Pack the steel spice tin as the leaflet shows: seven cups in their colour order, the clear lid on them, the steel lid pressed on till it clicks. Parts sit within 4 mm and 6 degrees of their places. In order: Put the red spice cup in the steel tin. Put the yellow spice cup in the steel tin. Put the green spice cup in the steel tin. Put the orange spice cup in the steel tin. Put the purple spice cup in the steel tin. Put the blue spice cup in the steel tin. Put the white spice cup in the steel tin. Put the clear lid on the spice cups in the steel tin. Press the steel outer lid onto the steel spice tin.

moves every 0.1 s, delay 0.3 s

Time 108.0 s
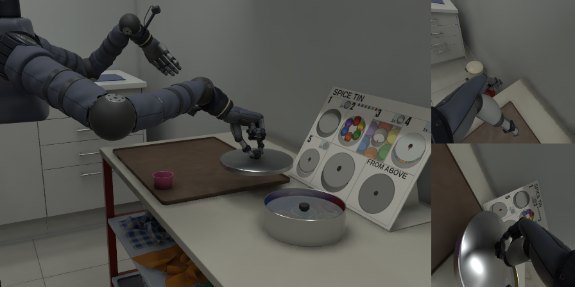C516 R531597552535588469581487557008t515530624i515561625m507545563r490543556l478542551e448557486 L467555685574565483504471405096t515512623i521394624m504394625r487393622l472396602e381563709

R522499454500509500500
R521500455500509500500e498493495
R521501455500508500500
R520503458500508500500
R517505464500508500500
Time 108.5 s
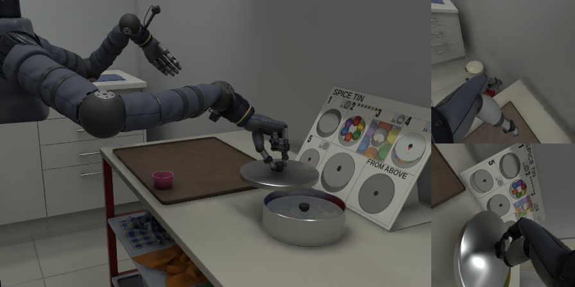C516 R542597529530588463589488544008t515530624i515561625m507545563r490543556l478542551e446555483 L467555685574565483504471405096t515512623i521394624m504394625r487393622l472396602e381563709

R512507475499507500500
R508507483499505499500
R504504492500503499500
hold
hold
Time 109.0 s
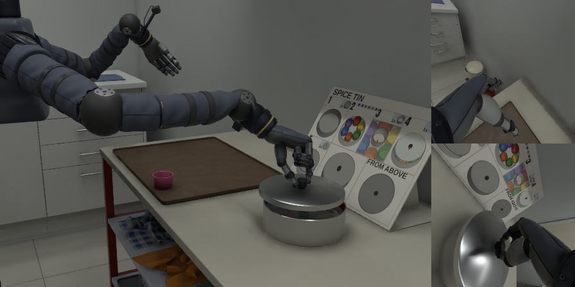C516 R551599508523588459595489530008t515530624i515561625m507545563r490543556l478542551e446554483 L467555685574565483504471404096t515512623i521394624m504394625r487393622l472396602e381563709

hold
hold
R500505500
R500511500500500501500
R500513501
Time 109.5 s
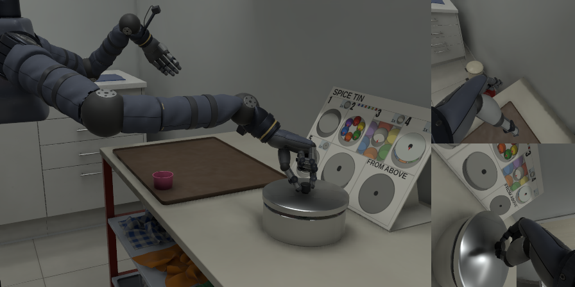C516 R553600506523588459595488528008t515530624i515561625m507545563r490543556l478542551e447554484 L467555685574565483504471404096t515512623i521394624m504394625r487393622l472396602e381563709

R499511501
R499506500
hold
hold
hold
